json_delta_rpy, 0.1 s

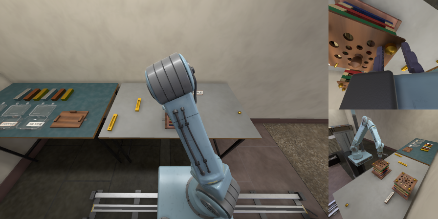R 488 120 159, -1 0 -100, -55 83 0, 37. Base. Camera 18 184 712, 66 0 -75, 0 -100 0

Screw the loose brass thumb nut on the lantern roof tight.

{"arm": {"position": {"x": 2.0, "y": 3.4, "z": -0.2}, "rotation": {"roll": 0.2, "pitch": -0.1, "yaw": 12.8}}}
